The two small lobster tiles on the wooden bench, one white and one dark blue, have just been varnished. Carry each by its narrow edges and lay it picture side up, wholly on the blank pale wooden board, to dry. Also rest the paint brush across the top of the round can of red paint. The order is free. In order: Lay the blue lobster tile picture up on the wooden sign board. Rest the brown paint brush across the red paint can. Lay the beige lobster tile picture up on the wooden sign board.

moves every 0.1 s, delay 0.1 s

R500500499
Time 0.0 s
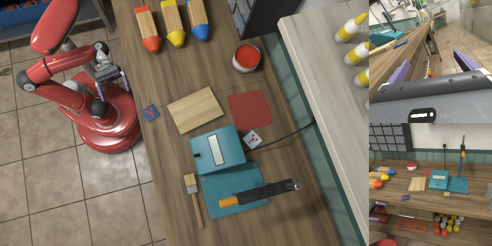C578 R422761338536507407407514465110e322760356

R500498499
R500492499e500492500
R500484499e500483500
R501477499e500477500
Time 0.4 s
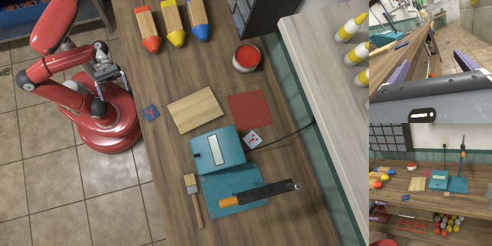C578 R422757338536507407407514465110e322757356

R501472499e501477500
R500474498e500478500
R500477498e500478500
R500479499e500478500
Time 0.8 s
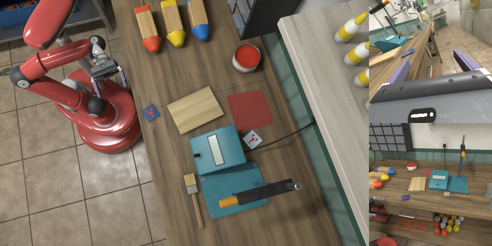C578 R422747338536507407407514465110e322748356

R501479499e500478500
R500479499e500478500
R500480499e500478500
R500485499e500479500
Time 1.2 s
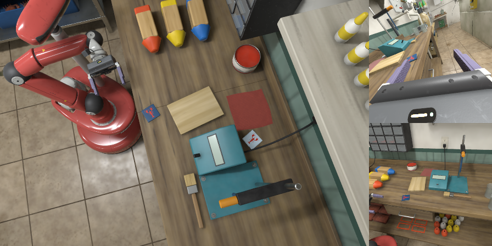C578 R422737338536507407407514465110e322739356

R501493499e500487501
hold
hold
hold
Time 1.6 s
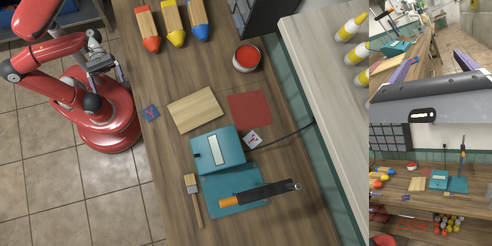C578 R422736338536507407407514465110e322735357

R500499498
R500499498501500500476
R503498497504500495500
R506497496509500490500
R510496494516501483500
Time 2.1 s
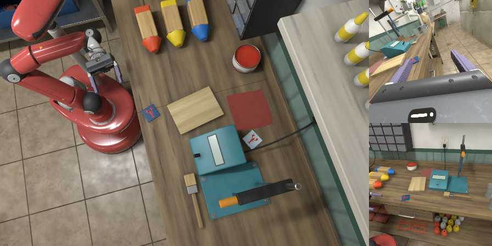C578 R422735338536509407408520466086e322735357

R513495492522503476500
R516495491525505473500
R516494491527506472500
R517495491527508472500
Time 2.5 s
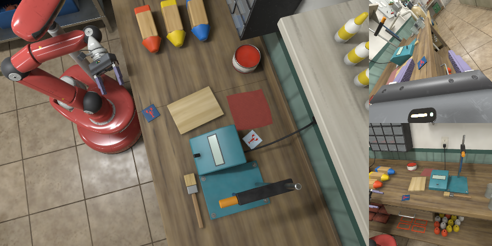C578 R428734335537525411420558483086e326733359

R517496490527510472500
R518497490527512474500
R517497490527513475500
R518499490527515476500
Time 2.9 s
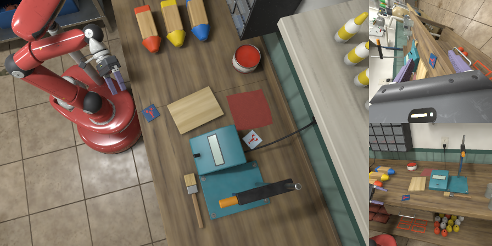C578 R436732331538547420454584527086e332730361

R518500491527517476500
R518501491527519478500
R518502491527520479500
R518503490526522480500
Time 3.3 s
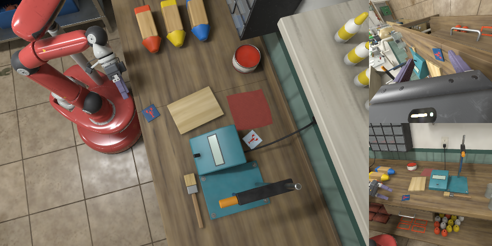C578 R442732328536562430489577563086e342726362

R517503490526524482500
R517504491525525484500
R517505491525526485500
R517505491524528486500
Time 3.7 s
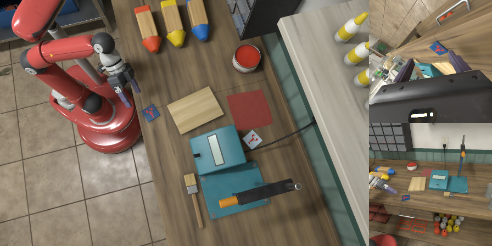C578 R450734324531577444532547582086e353723361

R516506491523529488500
R516507492522530490500
R515507493521529492500
R512506494516524494500
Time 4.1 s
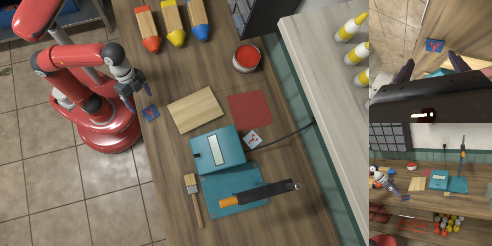C578 R458737321524589462574509567086e366721356

R508504495511517496500
R504502498506509498500
hold
hold
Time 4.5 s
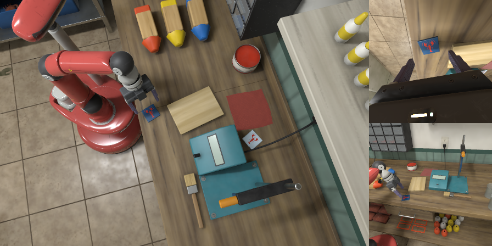C578 R460738320521592468584500554086e370720353

hold
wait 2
R498499499
hold
hold
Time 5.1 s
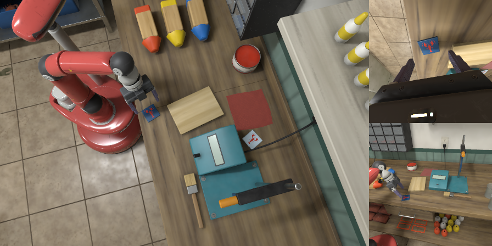C578 R460738320521592468584500554086e370720353

hold
R501509495
R503519491500499500500
R504528489
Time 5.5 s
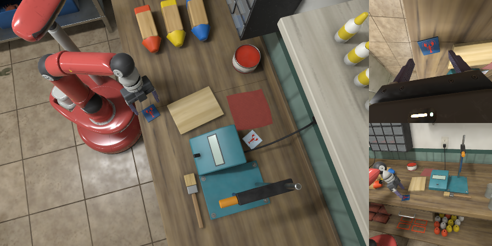C578 R461742318521592468584500555086e369720354

R505530489
R504524492
R502514495
R500506498
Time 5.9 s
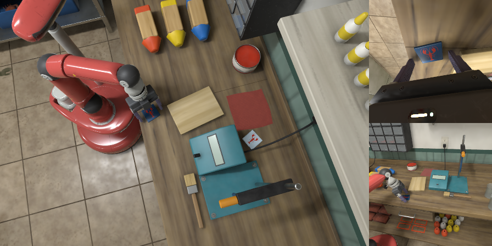C578 R463752315521592468584500555086e369721354

hold
hold
R499500500500499500463
hold
hold
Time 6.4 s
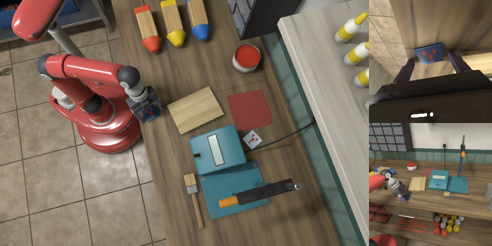C578 R463752315522592468583500556077e368721354

R499500499
hold
hold
R500499499500500500490
R501491499
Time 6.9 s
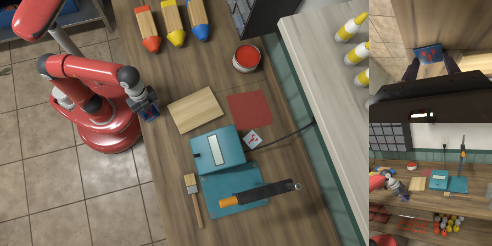C578 R463752315521592468583500556059e368721354

R504481500500501500500
R516472500500502500500
R530470499500504500500
R545480496500506500500
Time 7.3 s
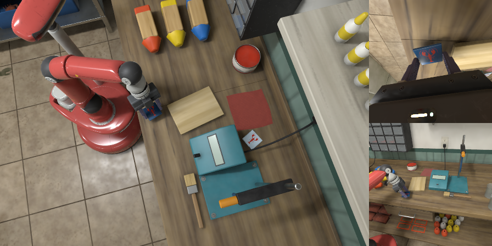C578 R469742315520592467585500553059e378720348

R553491495500506499500
R555501494500506499500
R551504495500505499500
R539506496500504500500
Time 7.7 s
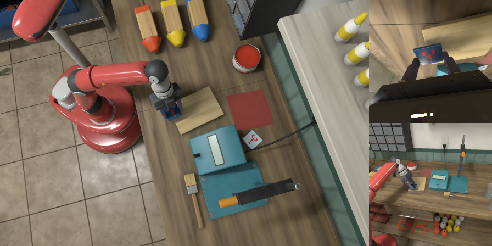C578 R491741313518592466589500546059e403726338

R526506498499503500500
R512503499
R503501500
hold
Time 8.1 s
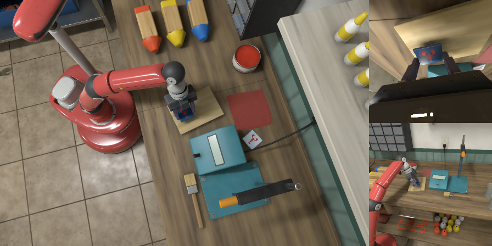C578 R499743312517592465590500543059e412730337

hold
R500507501501501500504
R500514502
R500513501500501500500
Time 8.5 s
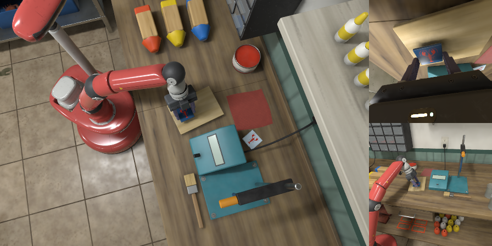C578 R499747313516592465590500543059e411729337

R499507501
R499503500
R498501500500500499517
hold
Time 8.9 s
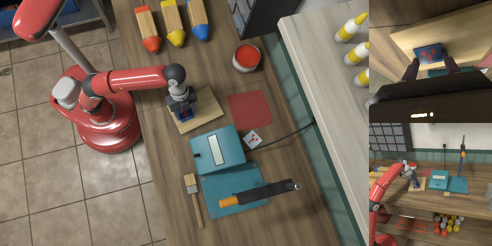C578 R499748313516592465591500542073e409729337

R499500500500500500500
hold
hold
hold
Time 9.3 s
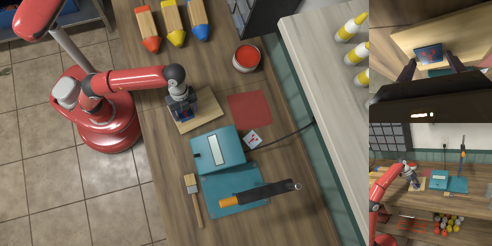C578 R499748313516592465591500542076e409729337

R497490497
R495480492499499499500
R489473477496497498500
R484473461493496496479
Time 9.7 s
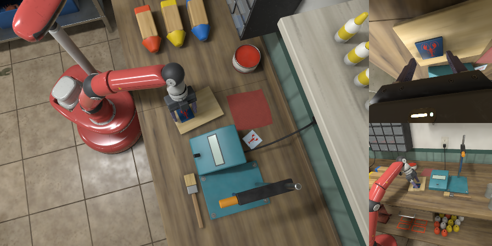C578 R496740307519590462589500545076e409729336

R483479448492495495500
R485487442491495495500
R488493439491496495500
R491496438491497495500
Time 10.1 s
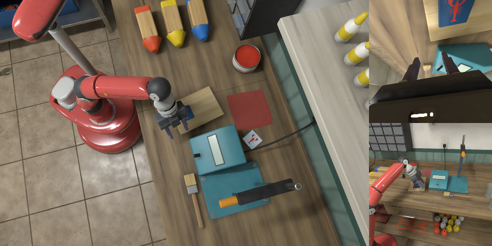C578 R491735282528584453586500550055e401726333

R495500437492499496500
R499503437493500496500
R506506438494502496500
R512508440494504497500
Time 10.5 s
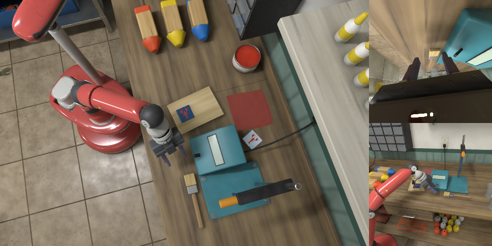C578 R492737256531577445587500549055e402728326

R521513448496507498500
R526516459498508499500
R524516475499507499500
R518512488500505500500
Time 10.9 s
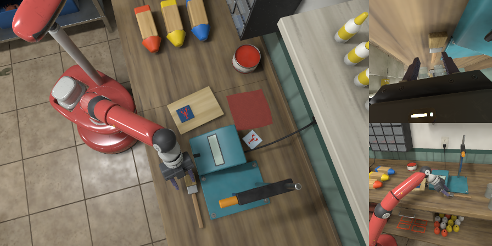C578 R501743242527576441591500541055e418739315

R508505497
R502502500500501500500
hold
hold
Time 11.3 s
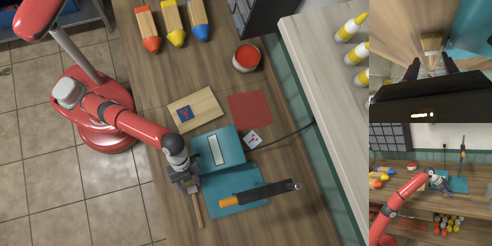C578 R503745241525576440592500539055e422742314

R503509495500500500497
R507517490
R506518489500499500500
R503512493
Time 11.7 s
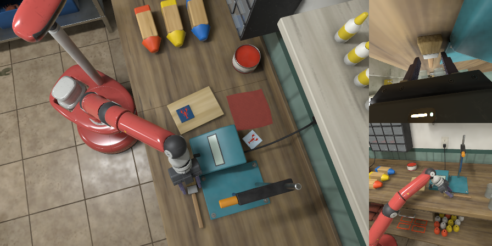C578 R506751238526576440592501540052e423743313

R500504497
hold
hold
R499500500
R499500500500500500477
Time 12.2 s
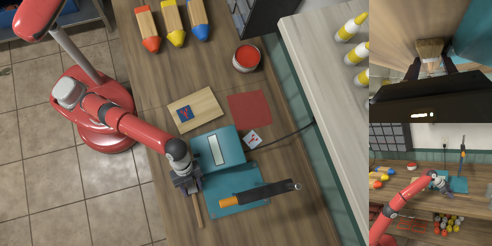C578 R506751237526576440592500540052e422743312

hold
hold
hold
R497498499500500499490
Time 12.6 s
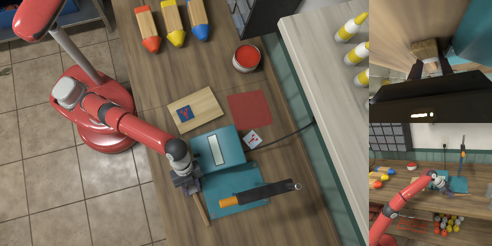C578 R506751237526576440592500540039e422743312

R492491496500501499490
R484481494
R475469504500503497500
R470459519499506493500
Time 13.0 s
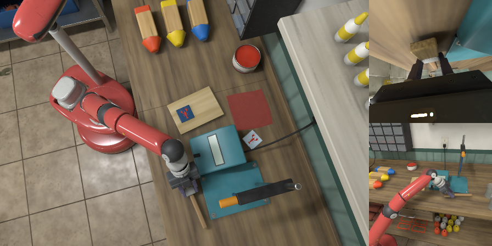C578 R501745236526575440592499538039e419741313

R477455538499508488500
R491461549500509484500
R506467552501510480500
R516469551503510476500
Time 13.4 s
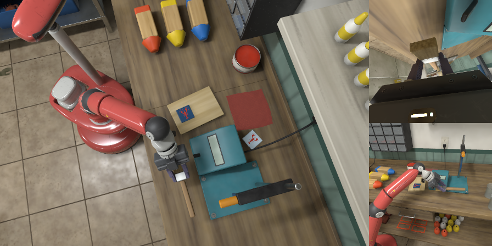C578 R497727258536567435593474524039e407730326

R526471547504510473500
R531472543506509471500
R535475539508507470500
R536476536510505469500
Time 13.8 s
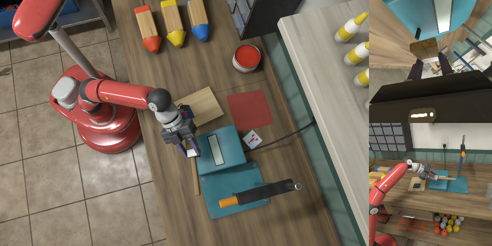C578 R509717273551557435580441510039e408728334

R538478533512504469500
R539479531514504469500
R539481529517502469500
R537482528519501469500
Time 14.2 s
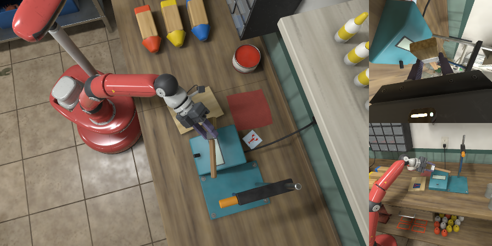C578 R526709287569542442547412491039e413730336

R535483526522500470500e512507498
R533484525524499471500e513507497
R531487521527497472500e513508497
R530490521529496474500e512508497
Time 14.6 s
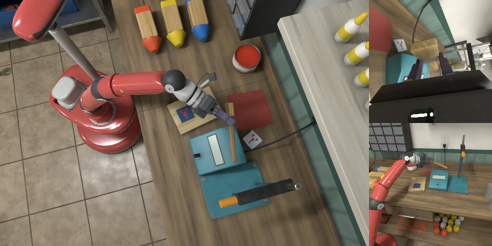C578 R541703298585528455509409459039e418733336

R527493517531495476500e511507495
R524497513533495478500e508506493
R520503507536495481500
R517511500537495485500
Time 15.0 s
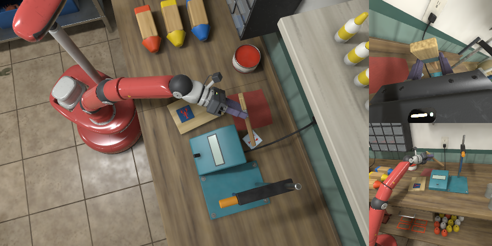C578 R553703304595517474487445417039e422736333

R513523488534496492500
R509531478528497498500
R504527478517498502500
R501517484507499503500
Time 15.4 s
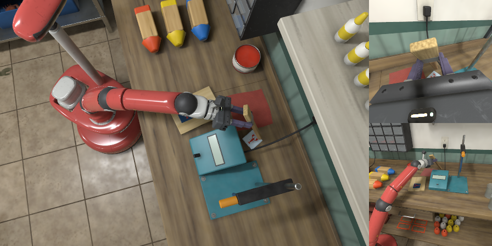C578 R556713297596521483489476404039e423739325

R499506492502500502500
hold
hold
R498499500
hold
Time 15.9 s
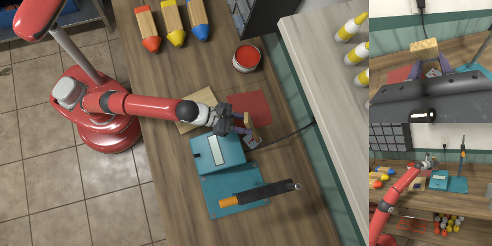C578 R556715295596523484489478403039e424740324

hold
R508504494504502498500
R516508489508504496500
R515512490
R506510494
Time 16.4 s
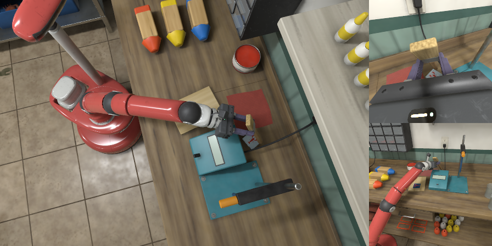C578 R561718292596522482485485402039e429744323

R499506496501500501500
R497505495501500503500
R497503494501500503500
R498502495501500502500
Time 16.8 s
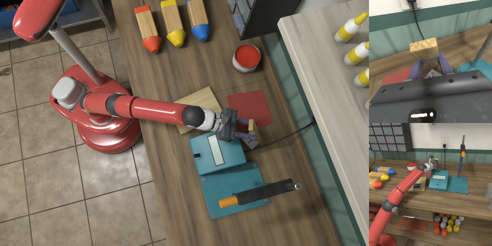C578 R562721290595524482485485402039e430745322

hold
hold
hold
R497500501500500501500
R496500503
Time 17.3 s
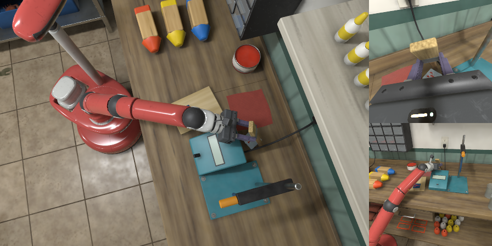C578 R561721289595525482486486402039e430745322

R495499506500499501500
R494499508501498501500
R493499508501497502500
R493499508
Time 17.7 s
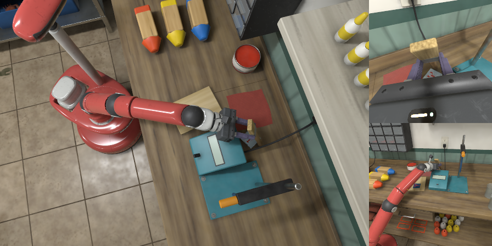C578 R560721292595526485488486402039e428743323

R495499505
hold
hold
hold
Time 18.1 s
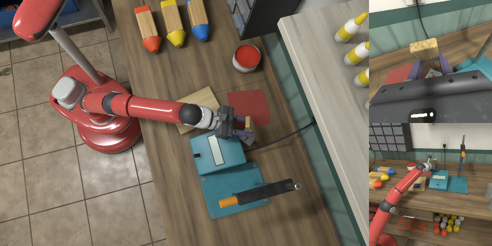C578 R559721293595527485489486402039e426742323

R496499496500499500500
R494499492499498500500
R492499490498497501500
R492499491498497501500
R491500492499498500500
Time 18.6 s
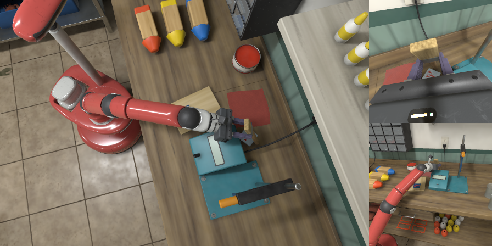C578 R557721290596527488492484402039e425741320

R491499493499498500500
R493499498
R496499504499499501500
R496499509499499501500
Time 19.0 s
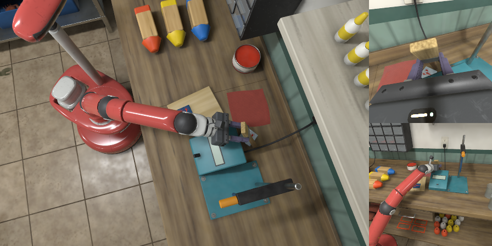C578 R555721289596527490494483402039e422740319

R496499512500499502500
R496498513500499502500
R496499513500499502500
R496499513
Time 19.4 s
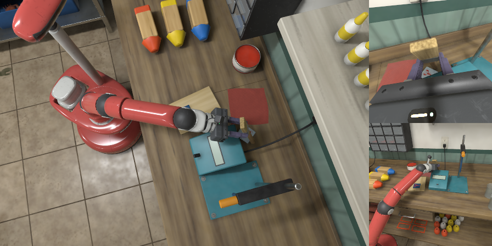C578 R554721294595529491496482402039e420738322

R496499514500499501500
R496498513500499502500
R496498512500499502500
R497499508
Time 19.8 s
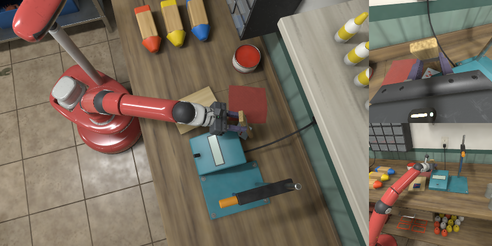C578 R553721299595531492497481402039e419736324

hold
hold
R498499499
hold
hold
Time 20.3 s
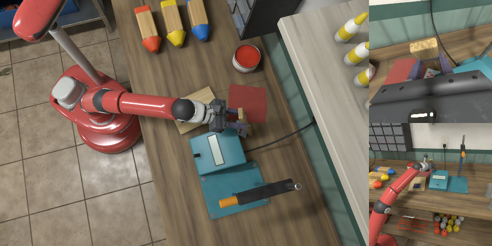C578 R553721301595531492498481402039e419736324

hold
R497498500
hold
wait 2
R500499494499500502500
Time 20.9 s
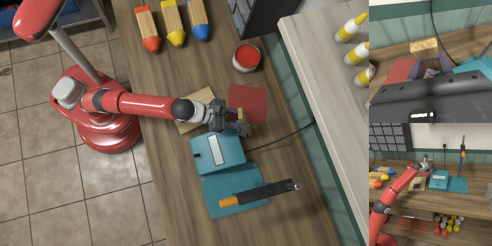C578 R552720301595532492498481402039e418736325

R502499489498501504500
R501499485498502505500
R498498485498502505500
R493498489498502505500
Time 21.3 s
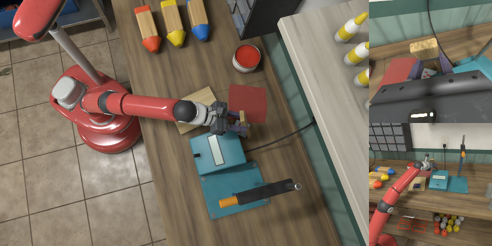C578 R553720296592538489498478402039e426741323

R491499495498502504500
R492499502
R495499505
R497499509
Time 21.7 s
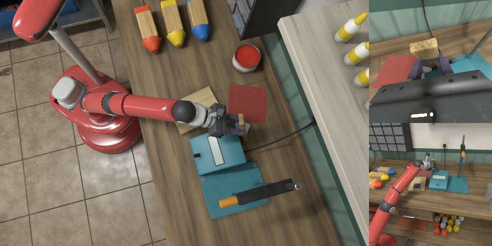C578 R551720295590541487497476403039e425740324

R496499511500499500500
R496499513501499501500
R496499513501499501500
R497499513
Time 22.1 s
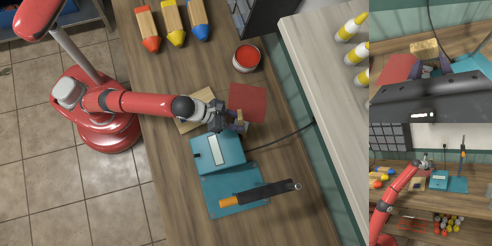C578 R550720300590542488498477403039e423738326

R496499514500499500500
R496499513
R496499513500499501500
R496499513501498501500
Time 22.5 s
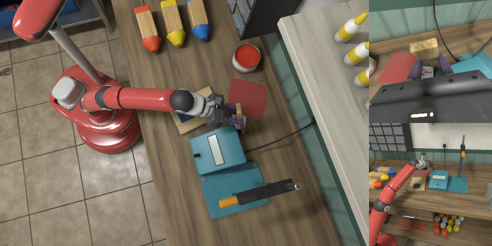C578 R549720306590542489499476403039e420736329

R497499512
R497499507
R498499503
R498499500500500500500
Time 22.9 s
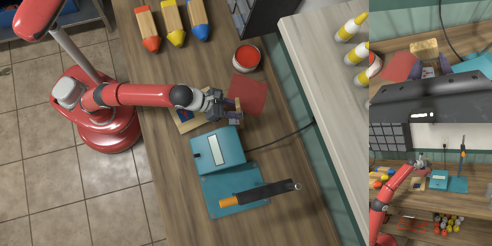C578 R548720310590542490500477403039e419735330

hold
R499499499
R504499497
R508499496500500499500
R510499500
